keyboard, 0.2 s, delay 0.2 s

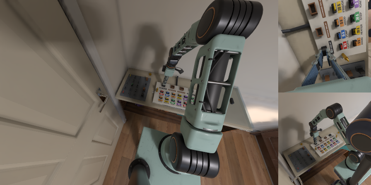R 222 630 511, 0 100 0, -26 0 -97, 14. Base. Camera 703, 0 84 54, 100 0 0

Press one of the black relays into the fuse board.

> f8 x14
